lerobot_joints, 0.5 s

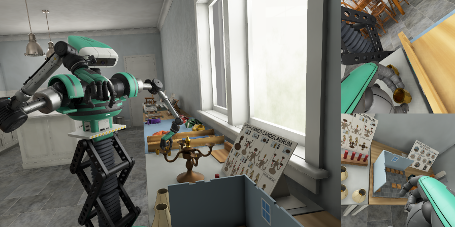R joints 47 70 -10 115 77 -95 20, 436 -335 463, -1 0 -100, 98 18 -1, 40, tips 15 9 117, 15 85 118, 6 43 74, -10 40 66, -22 39 59. L joints 16 91 -67 98 115 -65 -145, 152 438 31, 0 0 -100, 71 71 0, 26, tips 15 -26 124, 24 -67 125, 6 -66 125, -10 -40 67, -21 -39 60. Torso joints 362. Base. Camera 1044 -833 538, -54 83 -16, 84 54 -8
{"right_j1.pos": 46.5, "right_j2.pos": 69.7, "right_j3.pos": -9.9, "right_j4.pos": 115.2, "right_j5.pos": 77.1, "right_j6.pos": -94.9, "right_j7.pos": 19.8, "right_grip.pos": 42, "right_thumb_x.pos": 15.0, "right_thumb_y.pos": 8.6, "right_thumb_z.pos": 116.8, "right_index_x.pos": 15.2, "right_index_y.pos": 85.0, "right_index_z.pos": 117.8, "right_middle_x.pos": 6.4, "right_middle_y.pos": 43.1, "right_middle_z.pos": 73.8, "right_ring_x.pos": -9.8, "right_ring_y.pos": 39.9, "right_ring_z.pos": 66.1, "right_little_x.pos": -21.7, "right_little_y.pos": 39.0, "right_little_z.pos": 59.2, "left_j1.pos": 16.2, "left_j2.pos": 91.0, "left_j3.pos": -66.9, "left_j4.pos": 98.5, "left_j5.pos": 114.5, "left_j6.pos": -64.6, "left_j7.pos": -144.7, "left_grip.pos": 27, "left_thumb_x.pos": 15.0, "left_thumb_y.pos": -25.7, "left_thumb_z.pos": 124.2, "left_index_x.pos": 23.8, "left_index_y.pos": -66.7, "left_index_z.pos": 125.2, "left_middle_x.pos": 6.2, "left_middle_y.pos": -65.8, "left_middle_z.pos": 125.2, "left_ring_x.pos": -9.8, "left_ring_y.pos": -40.1, "left_ring_z.pos": 66.6, "left_little_x.pos": -20.9, "left_little_y.pos": -39.1, "left_little_z.pos": 59.6, "t1.pos": 362.0, "forward.pos": 0.0, "left.pos": 0.0, "turn_left.pos": 0.0}

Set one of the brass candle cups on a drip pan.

{"right_j1.pos": 46.5, "right_j2.pos": 69.7, "right_j3.pos": -9.9, "right_j4.pos": 115.2, "right_j5.pos": 77.1, "right_j6.pos": -94.9, "right_j7.pos": 19.7, "right_grip.pos": 42, "right_thumb_x.pos": 14.9, "right_thumb_y.pos": 8.5, "right_thumb_z.pos": 116.8, "right_index_x.pos": 15.2, "right_index_y.pos": 84.5, "right_index_z.pos": 117.8, "right_middle_x.pos": 6.4, "right_middle_y.pos": 43.6, "right_middle_z.pos": 73.4, "right_ring_x.pos": -9.8, "right_ring_y.pos": 40.2, "right_ring_z.pos": 65.9, "right_little_x.pos": -21.4, "right_little_y.pos": 39.0, "right_little_z.pos": 58.9, "left_j1.pos": 16.2, "left_j2.pos": 91.0, "left_j3.pos": -66.9, "left_j4.pos": 98.5, "left_j5.pos": 114.5, "left_j6.pos": -64.6, "left_j7.pos": -144.7, "left_grip.pos": 7, "left_thumb_x.pos": 16.0, "left_thumb_y.pos": -40.9, "left_thumb_z.pos": 120.2, "left_index_x.pos": 22.6, "left_index_y.pos": -59.9, "left_index_z.pos": 123.1, "left_middle_x.pos": 5.7, "left_middle_y.pos": -59.2, "left_middle_z.pos": 122.1, "left_ring_x.pos": -9.8, "left_ring_y.pos": -40.2, "left_ring_z.pos": 63.5, "left_little_x.pos": -20.9, "left_little_y.pos": -39.1, "left_little_z.pos": 56.7, "t1.pos": 362.0, "forward.pos": 0.0, "left.pos": 0.0, "turn_left.pos": 0.0}
